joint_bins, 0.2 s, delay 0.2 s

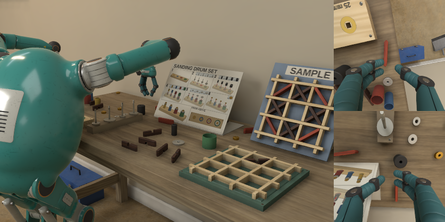R joints 122 74 -90 94 104 -84 -26, 552 -256 899, 0 -1 -100, 33 94 -1, 18, tips 0 -18 145, 12 17 147, -12 17 147. L joints 123 79 -98 94 -75 79 89, 549 306 875, 0 0 -100, 64 77 0, 23, tips 0 21 145, 12 -19 147, -12 -20 146. Torso joints 375. Base. Camera -1101 -926 1320, 91 31 -28, 33 -94 0

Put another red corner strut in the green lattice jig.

128 128 128 128 128 128 128 36 128 128 128 128 128 128 128 128 128 120 129 126 137 121 118 133 46 128 128 128 128 128 128 128 128 128 128 128 128 128
